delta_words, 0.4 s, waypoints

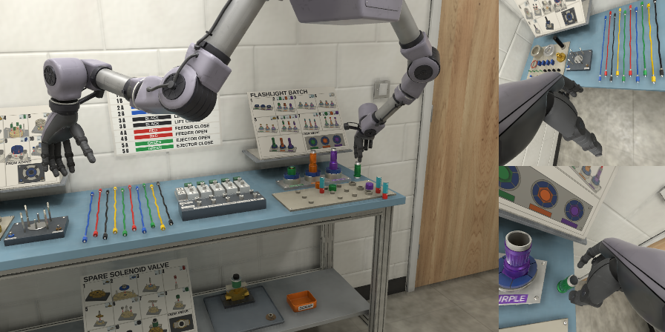R 447 451 1640, 0 100 -1, 15 1 99, 30, tips 15 15 124, 23 77 126, 5 44 74, -11 40 66, -27 38 59. L -431 262 963, 32 93 -19, 78 -37 -51, 96, tips 15 12 123, 26 -105 124, 5 -106 125, -16 -106 122, -40 -102 103. Base. Camera 1402, -1 28 96, 100 3 0

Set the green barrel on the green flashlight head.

R right 1 down 3 tipaway 0t500500500i500499500m500500500r500500500l500500500 L right 0 B500500500
